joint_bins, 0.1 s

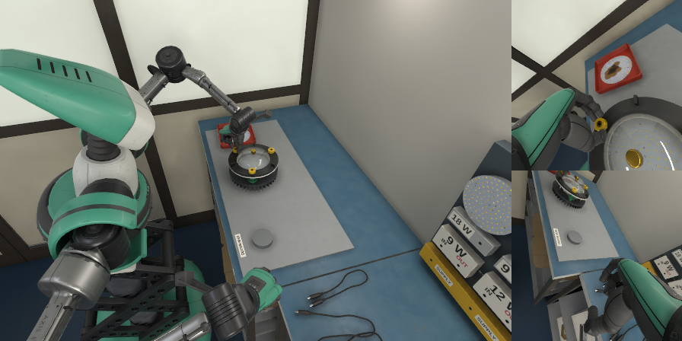R joints 100 116 -74 125 120 -68 -36, 362 -380 956, 1 0 -100, 71 70 1, 30, tips 16 16 107, 16 78 107, 6 43 74, -10 40 66, -21 39 60. L joints 137 39 -125 109 101 -107 163, 461 236 907, -1 1 -100, 23 -97 -1, 21, tips 15 -29 124, 24 -65 125, 6 -66 126, -10 -40 66, -22 -39 59. Torso joints 167. Base. Camera 296 -664 1605, 19 72 -67, 96 -27 -1

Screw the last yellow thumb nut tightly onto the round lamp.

128 128 128 128 128 128 128 79 128 128 128 128 128 128 128 128 128 128 128 128 128 128 128 132 133 126 140 114 135 108 49 128 127 128 128 128 128 128 130 127 128 128 128 128 128 128 128 128 128 128
